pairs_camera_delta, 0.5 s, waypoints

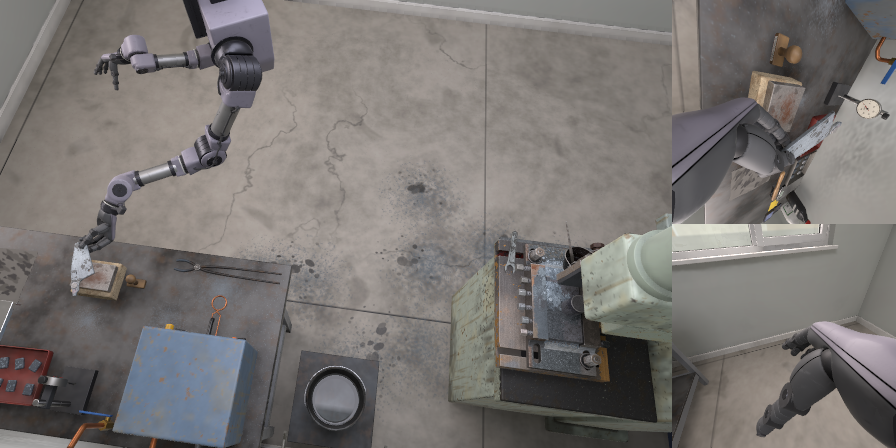R -912 -577 1829, -42 74 53, -75 -61 26, 96, tips 15 -12 123, 26 105 124, 5 106 125, -16 106 122, -40 102 103. L -811 74 1477, -68 60 -43, -8 -65 -76, 1, tips 15 -39 124, 21 -56 125, 5 -53 125, -11 -48 120, -29 -51 110. Base. Camera 2459, 2 -39 -92

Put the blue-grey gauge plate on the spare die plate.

R: position x=+0 y=+0 z=-1 | L: position x=-5 y=+19 z=+69 rotation rx=-2.9 ry=-1.1 rz=+1.2 grip=+1 thumb thumb_x=-1 thumb_y=-31 thumb_z=-16 index index_x=-2 index_y=+24 index_z=-12 middle middle_x=+0 middle_y=+4 middle_z=-1 ring ring_x=+0 ring_y=+3 ring_z=-1 little little_x=+0 little_y=-1 little_z=+0 | base forward=+1 left=+0 turn_left=+0.0
